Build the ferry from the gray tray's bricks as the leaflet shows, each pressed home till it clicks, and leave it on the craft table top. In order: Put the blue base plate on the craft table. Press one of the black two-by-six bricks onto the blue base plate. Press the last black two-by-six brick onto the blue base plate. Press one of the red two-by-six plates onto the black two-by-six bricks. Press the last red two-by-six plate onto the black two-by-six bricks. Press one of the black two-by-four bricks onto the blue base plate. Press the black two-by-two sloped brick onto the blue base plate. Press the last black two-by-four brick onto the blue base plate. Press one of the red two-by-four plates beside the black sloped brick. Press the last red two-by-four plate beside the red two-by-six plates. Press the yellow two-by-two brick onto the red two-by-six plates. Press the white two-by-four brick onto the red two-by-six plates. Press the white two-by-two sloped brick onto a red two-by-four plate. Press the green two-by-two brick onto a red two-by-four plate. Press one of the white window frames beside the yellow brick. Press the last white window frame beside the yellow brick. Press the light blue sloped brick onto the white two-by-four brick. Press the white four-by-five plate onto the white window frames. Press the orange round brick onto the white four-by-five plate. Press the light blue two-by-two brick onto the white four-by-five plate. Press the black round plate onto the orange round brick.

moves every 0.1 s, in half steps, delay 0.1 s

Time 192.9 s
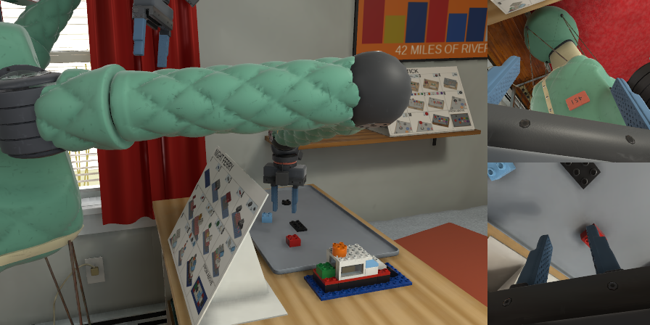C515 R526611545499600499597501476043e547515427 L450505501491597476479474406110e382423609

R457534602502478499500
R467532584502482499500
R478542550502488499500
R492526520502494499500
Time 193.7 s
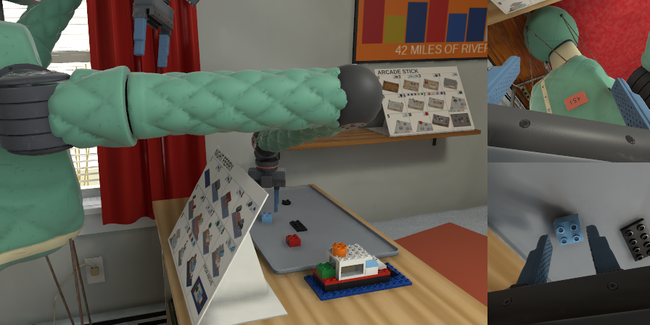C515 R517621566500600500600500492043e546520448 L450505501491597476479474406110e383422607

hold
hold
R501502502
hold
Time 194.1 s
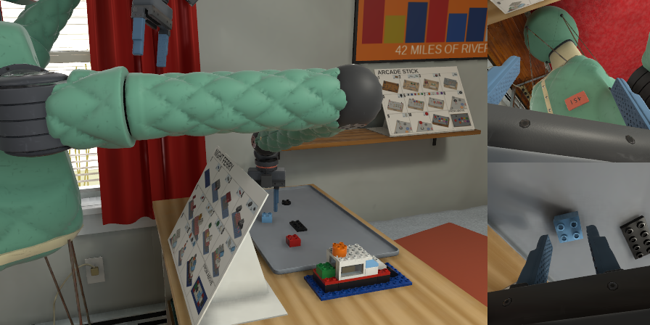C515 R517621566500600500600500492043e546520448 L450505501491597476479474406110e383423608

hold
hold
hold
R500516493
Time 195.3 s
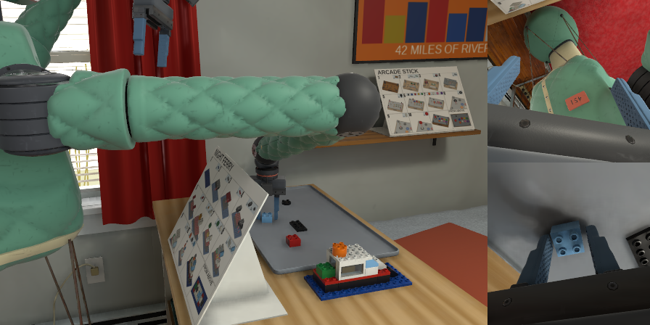C515 R517627566500600499600500493031e546524449 L450505501491597476479474406110e383423608

R499498496
R499488496
R501478494
R508466480
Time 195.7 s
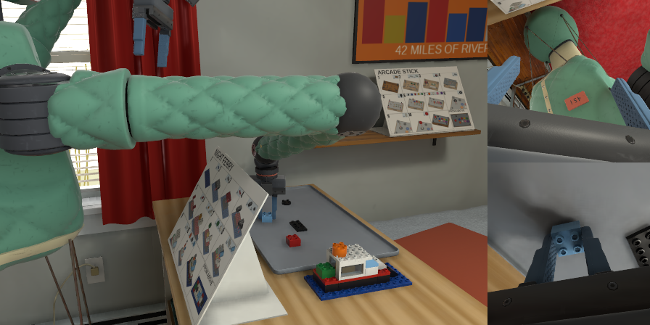C515 R517625566500600500600500493031e546523448 L450505501491597476479474406110e383423608

R520458458500496500500
R538456427500492500500
R551462402498490501500e505484427
R558468391498488501500e502484422 Le499532539
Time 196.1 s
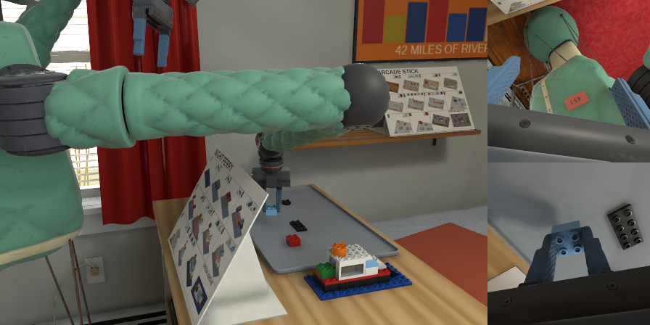C515 R523617555500600500600500497031e548518431 L450505501491597475479474406110e383423608

R556468392500488500500e498488425
R556470392500488500500e495492427
R556476392498488501500e492498422
R560476394498490501500e488498424
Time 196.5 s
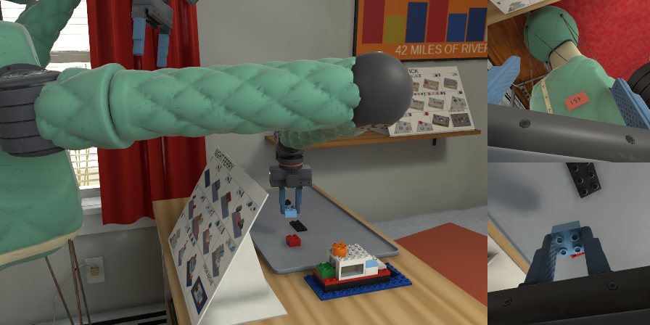C515 R533611535500600501600500505031e546514412 L450505500491597476479474406110e383423608

R559478392500490500500e484498424
R558478391500488500500e482500428
R556480389500488500500e480504432
R556476392500488500500e477496436
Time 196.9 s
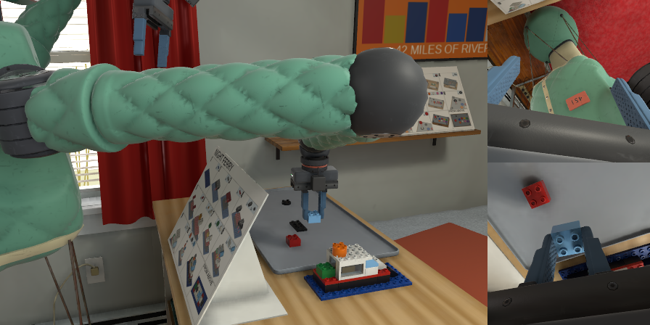C515 R546605513500600501599500513031e541514388 L450505501491597475479474406110e382423609

R556476392499488498500
R558482391497488499500
R553494398498490501500
R542508418500492500500
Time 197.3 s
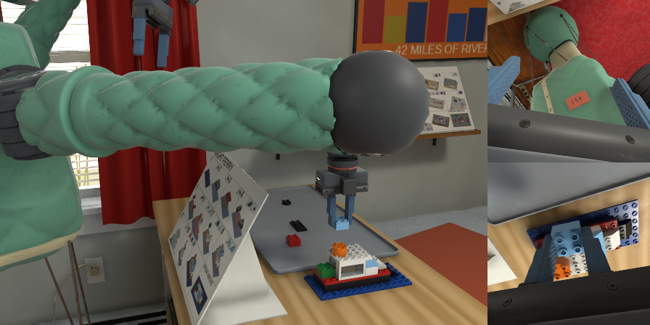C515 R559600487500600500597500523031e530515362 L450505501491597476479474406110e382424609

R528514444500494500500e500500500
R515526471e515498526
R503532491
R498526497499500498500
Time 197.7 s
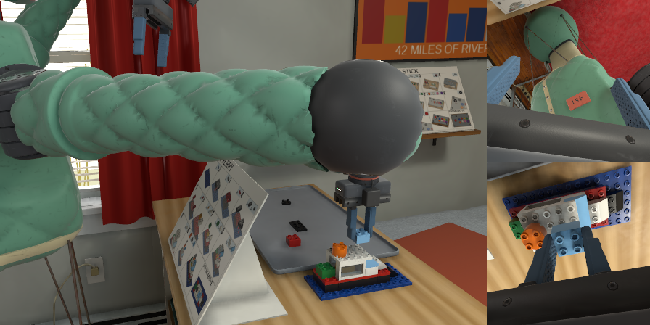C515 R565604478499600500596501526031e527517357 L450505501491597476479474406110e382424610

R499510498
hold
hold
hold
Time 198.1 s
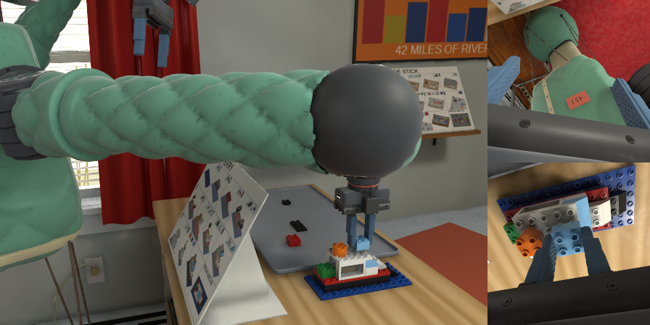C515 R565606478500600500597500526031e527517357 L450505501491597476479474406110e382424609

hold
R501506497
R499512498
R499512498
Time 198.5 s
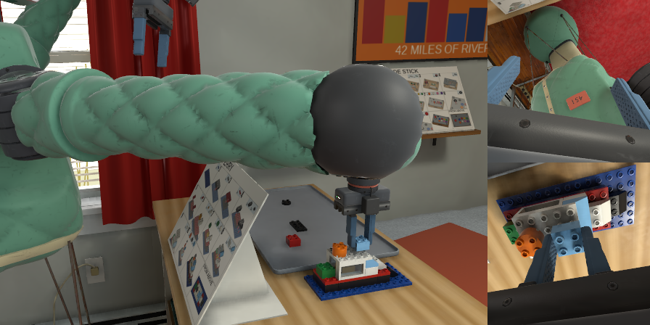C515 R565607478500600500597500526031e528517358 L450505501491597476479474406110e382424609

R501510497
R499510496
R499514496
R501518497
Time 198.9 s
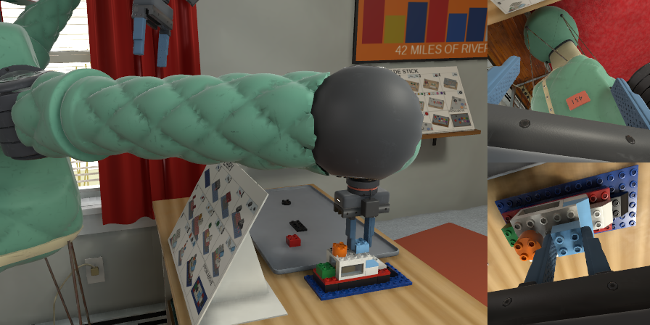C515 R565608478500600500597500526031e528518358 L450505501491597476479474406110e382424609

R501520497
hold
hold
R499508496
R499502496
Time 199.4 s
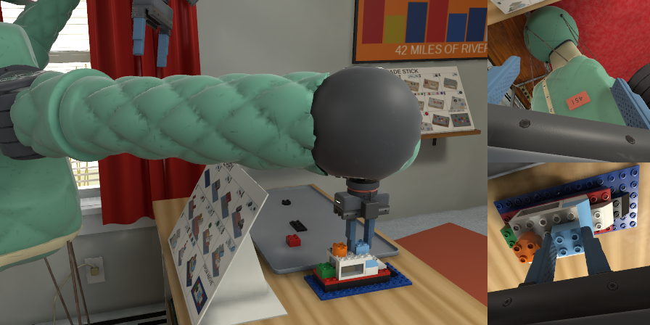C515 R565609478500600500597500526031e528518358 L450505501491597476479474406110e382424609

R501500497
hold
R498500497
hold
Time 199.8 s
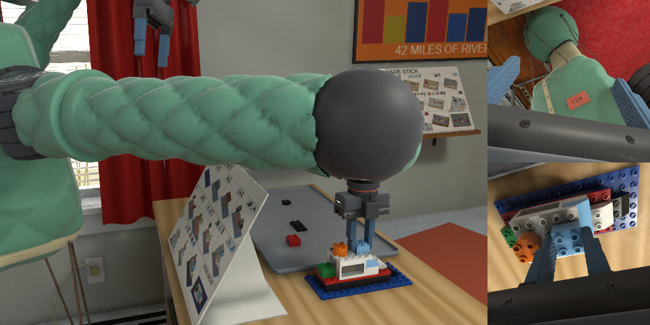C515 R565609478500600500597500526031e528518358 L450505501491597476479474406110e382424609

hold
hold
R501500497500500500510
R501500497500500500509
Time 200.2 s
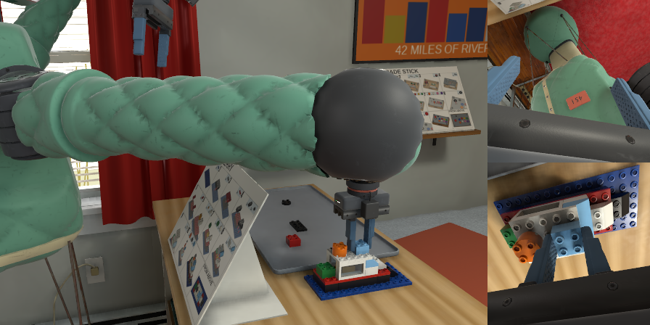C515 R565609478500600500597500526031e528518358 L450505501491597476479474406110e382424609

hold
hold
R499500496
R499494496
R499486496
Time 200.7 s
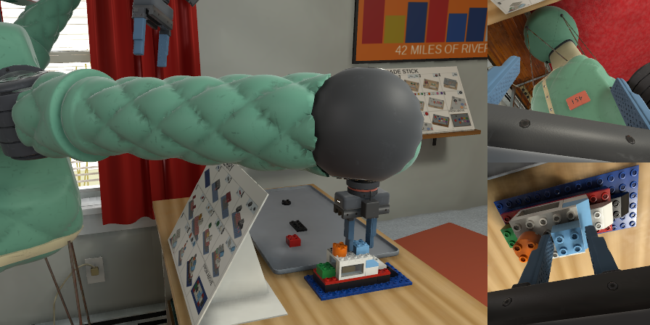C515 R565608478500600500597500526040e528518358 L450505501491597476479474406110e382424609

R498476497
R496472505500500500496
R494480523
R488488551e545480583
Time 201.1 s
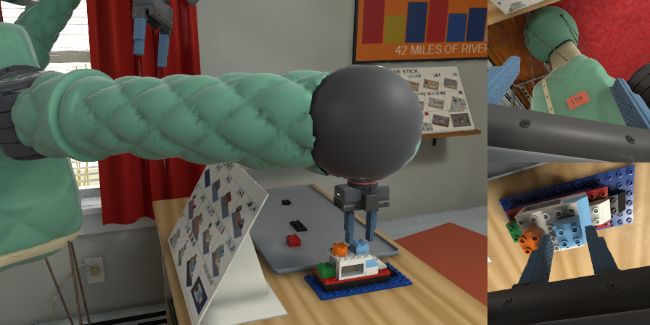C515 R564603479500600500597500526036e528517359 L450505501491597476479474406110e382424609

R481496584
R475502607500502500500
R472510614
R471510617e555496650
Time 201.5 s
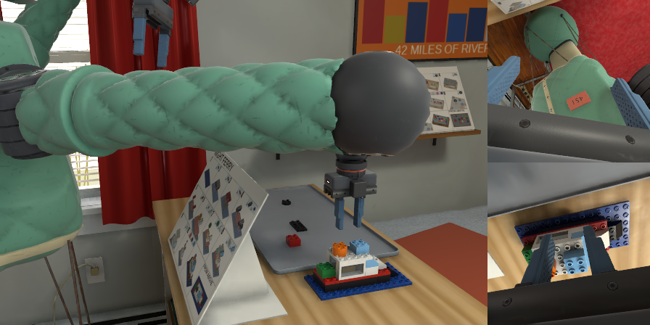C515 R560603498500600499597500525036e538514378 L450505501491597476479474406110e382424609

R470510615e548496650
R472508611502502499500e540498648
R470508615e534504655
R471510617e527506654
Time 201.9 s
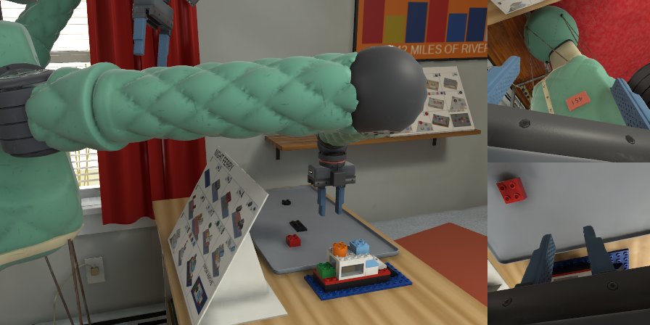C515 R554604523500600499597500524036e545512402 L450505501491597476479474406110e382423609

R471512617e520514659
R472514614503502501500e513518654
R472514614e505520654
R472514611502502499500
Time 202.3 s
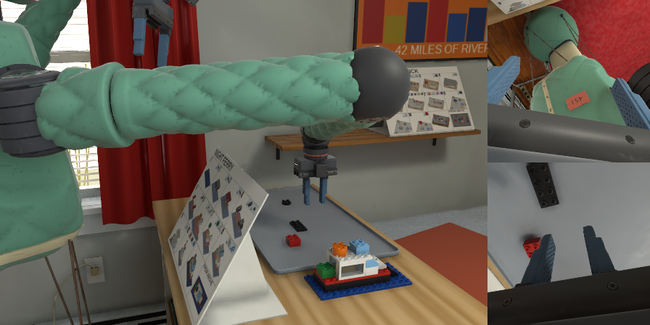C515 R548607549500600500597500524036e547513428 L450505501491597476479474406110e382423609

R471516612
R472518614
R473518616500502500500
R473520608e470536651
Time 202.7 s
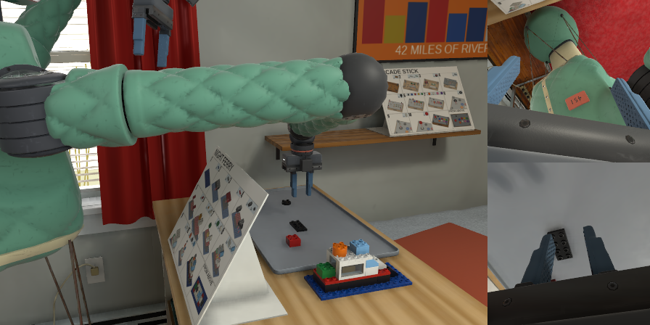C515 R542610574500600500597500523036e545517453 L450505501491597476479474406110e383423608

R475520600e465534640
R479520585 Le499526534
R483522566
R487522546
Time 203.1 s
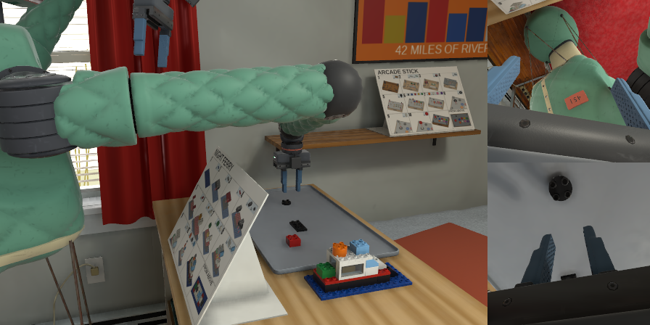C515 R537615596499600499598501522036e540519472 L450505502491597475479474406110e383422607

R491530527
R495524518
R499514506502502499500
R499506498
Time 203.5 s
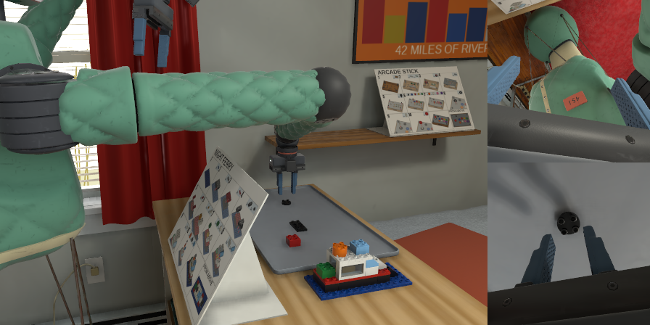C515 R536620602500600499598501522036e539523477 L450505501491597476479474406110e383422606

hold
hold
R500518500
R501532502
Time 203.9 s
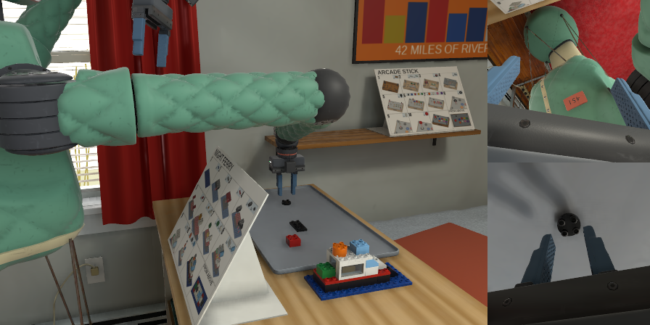C515 R535621602500600500598500521036e539524478 L450505501491597476479474406110e383422607

R500532500
R502520499
R499514496
R498508494502500499465
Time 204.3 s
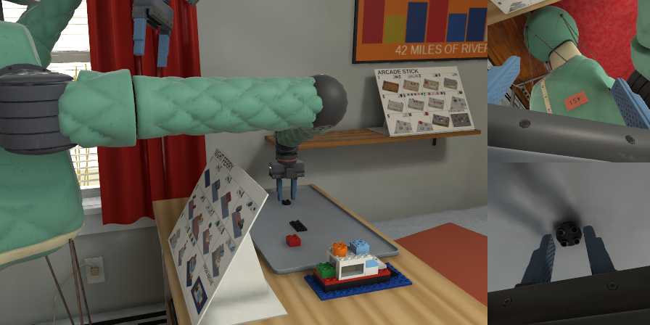C515 R536626603500600500598500521036e538527479 L450505502491597475479474406110e383422607

hold
hold
hold
R501500497
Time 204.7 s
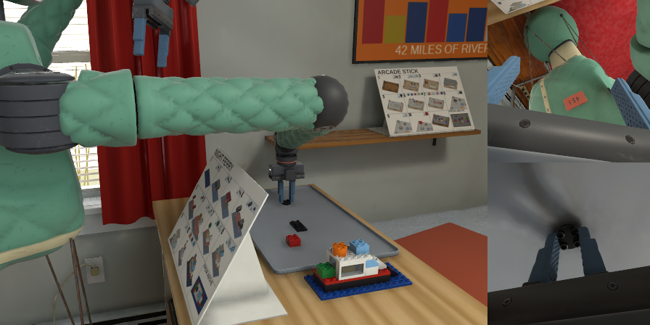C515 R535627602500600500598500521025e538527478 L450505501491597476479474406110e383422607

R502490499
R501478497
R503468479
R505464453
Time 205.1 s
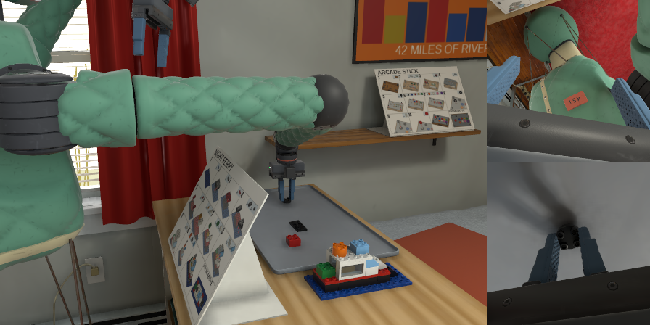C515 R535624602500600500598500521025e539524476 L450505501491597476479474406110e383422607

R513462417500498500500
R516468389
R518470374
R517470369
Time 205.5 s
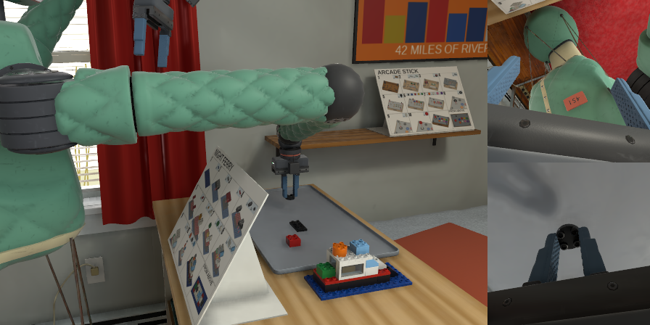C515 R538616584501600501597499522025e545518454 L450505502491597475479474406110e383422607

R517474372498498501500e511494436
R518476374e508492428
R518480378e504496430
R519484383e501498425
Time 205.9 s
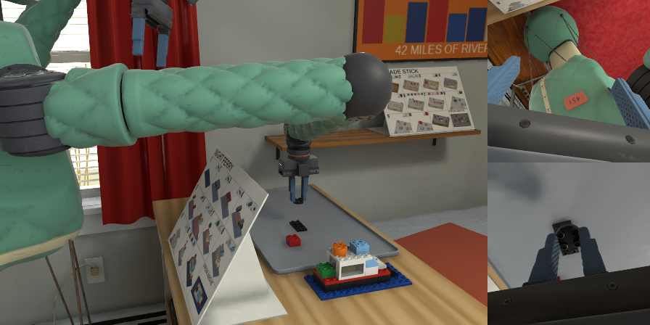C515 R541610557500600501597499523025e547514430 L450505500491597476479475406110e383423608

R519484380498498501500e497498423
R519484375e494500413
R516482375e490500418
R516482370e485500414
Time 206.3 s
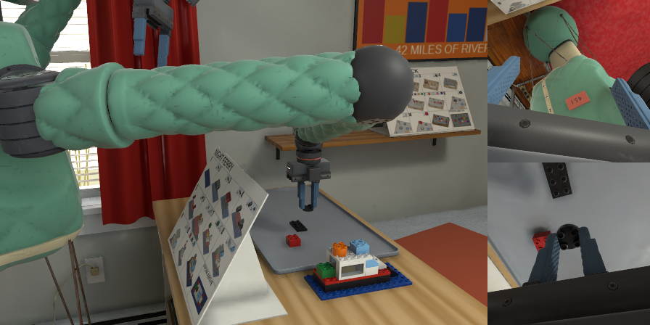C515 R545606532500600501597500524025e545512403 L450505502491597475479474406110e382423609

R517486372498498501500e481502417
R518488374
R519484375
R519482375
